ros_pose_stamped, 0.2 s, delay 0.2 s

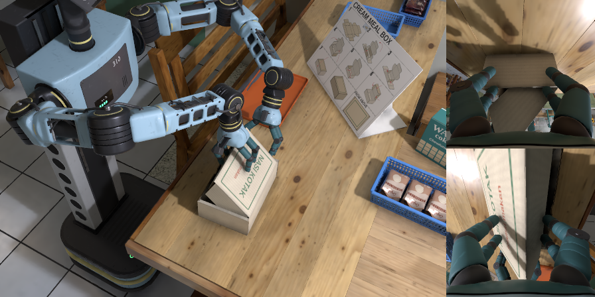R 506 38 146, 17 0 -99, -98 -3 -17, 67, tips 19 -41 131, 19 42 131, -19 42 131, -19 -41 131. L 518 163 81, 3 -58 -81, 100 3 2, 78, tips 18 47 131, 19 -47 131, -19 -48 131, -19 47 131. Base. Camera 850 -695 1139, -30 57 -76, 88 48 1
right_pose: {position: {x: 0.5062, y: 0.0383, z: 0.1463}, orientation: {x: -0.716, y: 0.693, z: -0.059, w: 0.061}}
right_gripper: {position: 0.0665}
right_thumb: {thumb_x: 0.0189, thumb_y: -0.0408, thumb_z: 0.1311}
right_index: {index_x: 0.0186, index_y: 0.0419, index_z: 0.1310}
right_middle: {middle_x: -0.0186, middle_y: 0.0424, middle_z: 0.1310}
right_ring: {ring_x: -0.0186, ring_y: -0.0413, ring_z: 0.1308}
left_pose: {position: {x: 0.5178, y: 0.1627, z: 0.0811}, orientation: {x: 0.665, y: 0.682, z: -0.206, w: 0.224}}
left_gripper: {position: 0.0778}
left_thumb: {thumb_x: 0.0184, thumb_y: 0.0471, thumb_z: 0.1311}
left_index: {index_x: 0.0186, index_y: -0.0470, index_z: 0.1310}
left_middle: {middle_x: -0.0186, middle_y: -0.0478, middle_z: 0.1309}
left_ring: {ring_x: -0.0186, ring_y: 0.0469, ring_z: 0.1307}
base: {forward: 0.0000, left: 0.0000, turn_left: 0.000}

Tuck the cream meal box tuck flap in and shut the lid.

right_pose: {position: {x: 0.5045, y: 0.0369, z: 0.1345}, orientation: {x: -0.726, y: 0.684, z: -0.051, w: 0.050}}
right_gripper: {position: 0.0648}
right_index: {index_x: 0.0186, index_y: 0.0404, index_z: 0.1308}
right_middle: {middle_x: -0.0186, middle_y: 0.0385, middle_z: 0.1311}
left_pose: {position: {x: 0.5175, y: 0.1620, z: 0.0742}, orientation: {x: 0.664, y: 0.686, z: -0.209, w: 0.212}}
left_index: {index_x: 0.0186, index_y: -0.0472, index_z: 0.1310}
left_middle: {middle_x: -0.0186, middle_y: -0.0458, middle_z: 0.1319}
left_ring: {ring_x: -0.0186, ring_y: 0.0470, ring_z: 0.1319}
